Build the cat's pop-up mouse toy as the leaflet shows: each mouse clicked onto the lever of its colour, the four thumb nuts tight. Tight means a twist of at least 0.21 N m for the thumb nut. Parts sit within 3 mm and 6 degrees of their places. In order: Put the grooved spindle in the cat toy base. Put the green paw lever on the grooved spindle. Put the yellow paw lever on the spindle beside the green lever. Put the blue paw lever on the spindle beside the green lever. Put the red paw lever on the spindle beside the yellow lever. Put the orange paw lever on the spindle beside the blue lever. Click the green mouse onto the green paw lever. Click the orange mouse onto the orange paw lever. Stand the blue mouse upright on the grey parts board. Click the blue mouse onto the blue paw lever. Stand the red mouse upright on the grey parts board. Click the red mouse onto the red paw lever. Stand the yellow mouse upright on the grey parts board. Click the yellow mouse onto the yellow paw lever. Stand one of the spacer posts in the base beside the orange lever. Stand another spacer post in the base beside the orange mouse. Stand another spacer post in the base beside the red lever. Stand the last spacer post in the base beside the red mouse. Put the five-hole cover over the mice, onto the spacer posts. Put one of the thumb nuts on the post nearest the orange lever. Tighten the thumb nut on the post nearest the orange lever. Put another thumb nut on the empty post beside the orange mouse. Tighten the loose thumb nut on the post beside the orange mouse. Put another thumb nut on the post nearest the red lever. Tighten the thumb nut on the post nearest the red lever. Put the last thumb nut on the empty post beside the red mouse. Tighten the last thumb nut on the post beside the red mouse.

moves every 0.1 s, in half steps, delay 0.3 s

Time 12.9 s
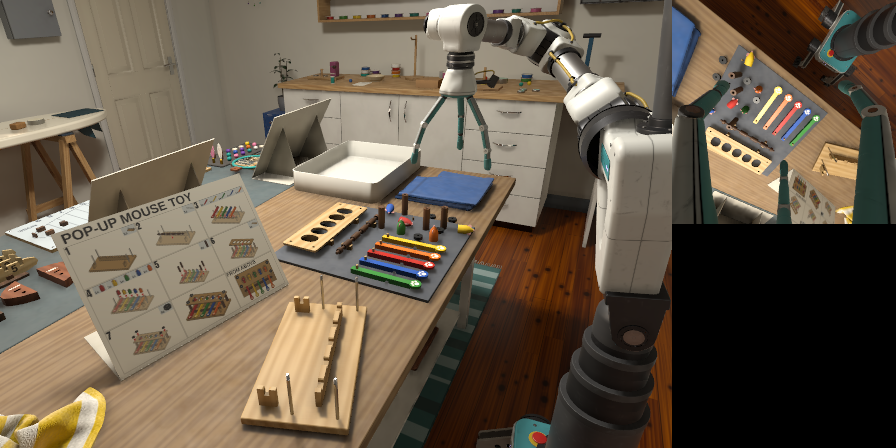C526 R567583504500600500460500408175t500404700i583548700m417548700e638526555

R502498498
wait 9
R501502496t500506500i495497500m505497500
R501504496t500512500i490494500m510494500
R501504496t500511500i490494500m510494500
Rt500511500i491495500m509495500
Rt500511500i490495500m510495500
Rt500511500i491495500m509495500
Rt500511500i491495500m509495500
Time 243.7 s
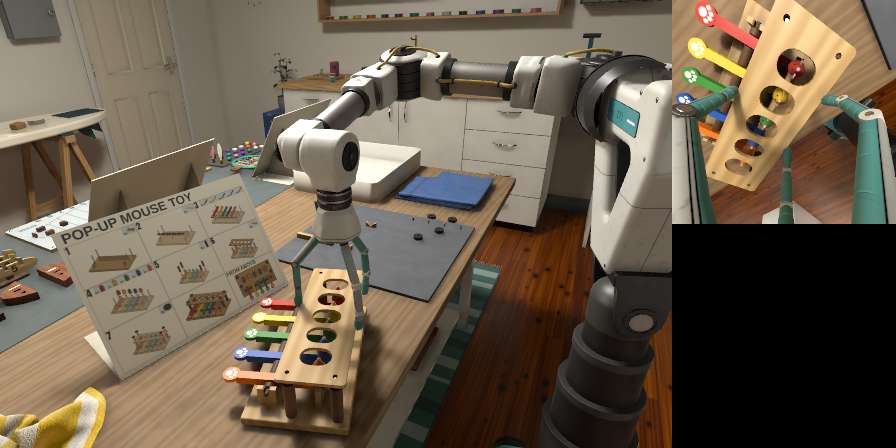C526 R497626419502600498599498485129t500419699i553538702m446538702e536533497

R500512498
R502512498
hold
R502496498
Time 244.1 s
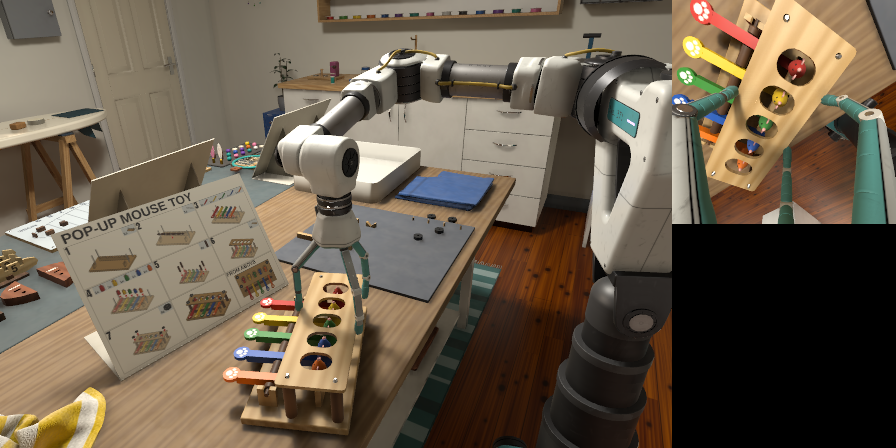C526 R497629419502600498599498485129t500419699i553538702m446538702e536534497

Ri494487501m505488501
hold
hold
hold
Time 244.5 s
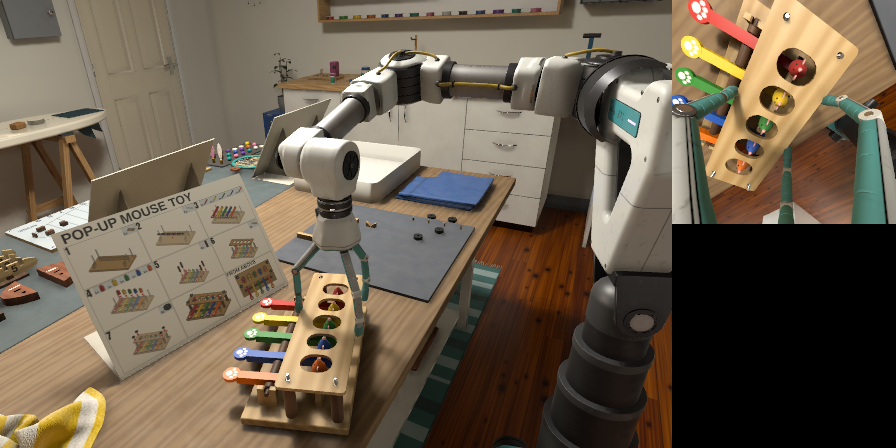C526 R497630419501600498599498485129t500419699i553538702m447538702e536535497

hold
R502498496498498500500
R504498494496498500500i495486501m505487501
R506498496
R506498498
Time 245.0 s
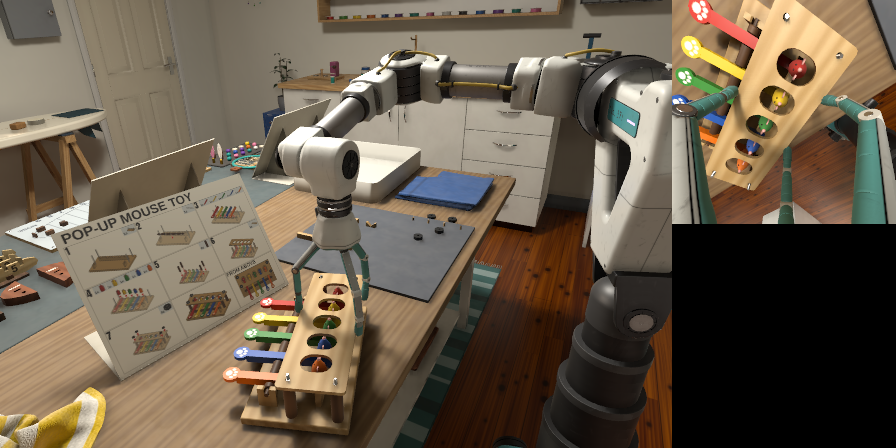C526 R497629419501600498599498485129t500419699i553538702m446538702e536535497

R506498500
R504498502
R500498502
R496498502i497486500
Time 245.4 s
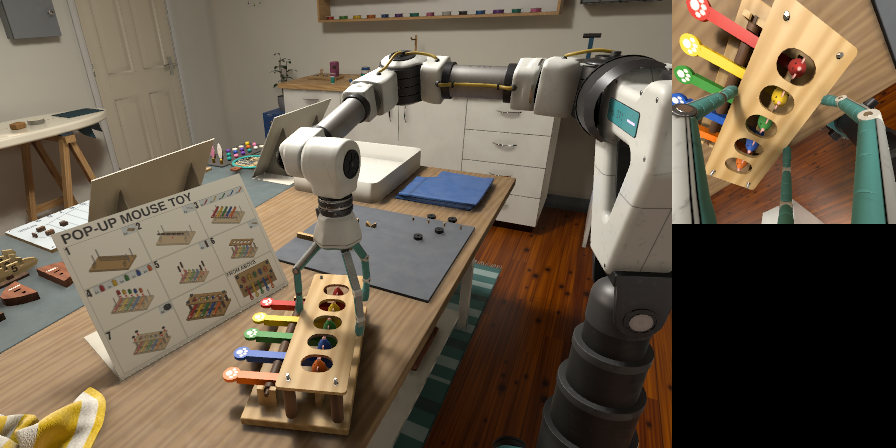C526 R498629419502600496599498485128t500418699i553538702m446537702e536535498

R496498498
R496498496
R500498494
R502498494
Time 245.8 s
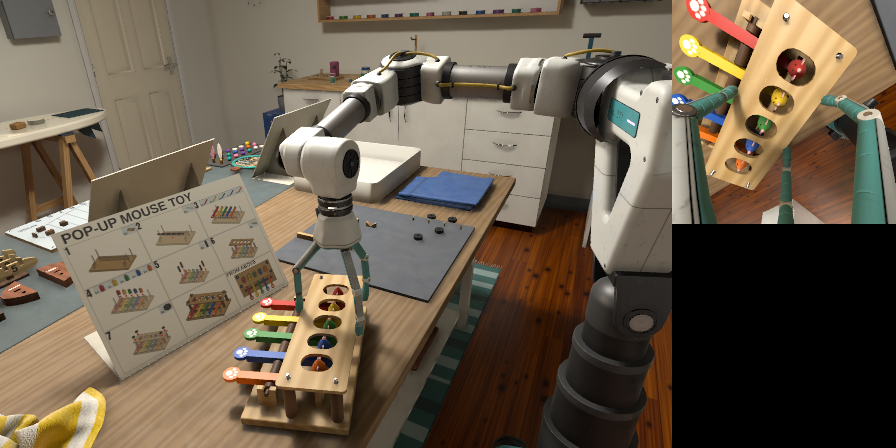C526 R497629419502600496599498485129t500418699i552538702m446537702e537535498

hold
R504498498
Ri496485501
hold
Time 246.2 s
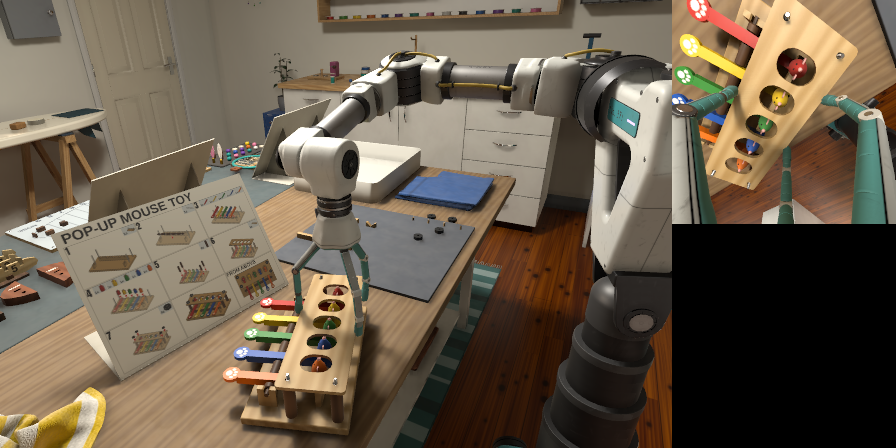C526 R497630419502600496599498485129t500418699i553538702m446537702e536536498

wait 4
R502498498i497484500m504488500
hold
hold
R500502498
R500506498
R500506498
R502504498
R502498498
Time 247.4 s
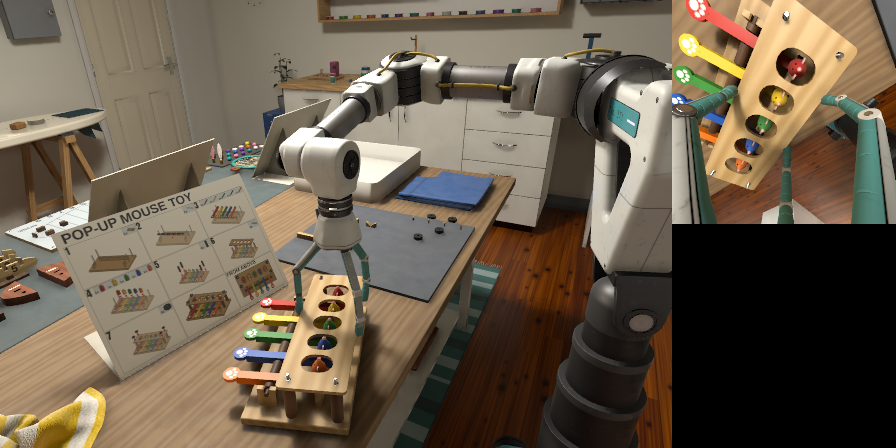C526 R497630419502600496599498485129t500418699i553537702m446537702e536536498

hold
hold
hold
hold
hold
